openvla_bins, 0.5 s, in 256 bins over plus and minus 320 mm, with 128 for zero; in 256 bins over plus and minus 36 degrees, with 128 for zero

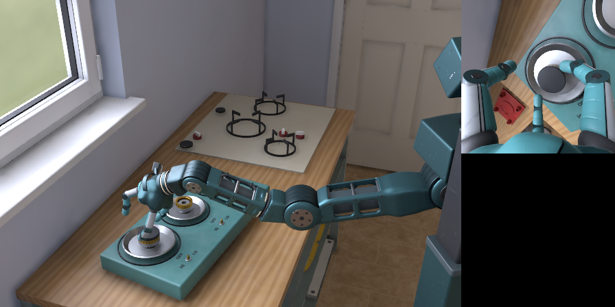R -235 180 1446, -41 70 58, 84 54 -5, 81, tips 0 -49 153, 42 24 153, -42 24 153. Base. Camera 1004, -1 -87 -49

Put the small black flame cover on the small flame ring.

139 110 151 133 146 146 125 128 130 128 126 127 128 130 127 128 128 128 128
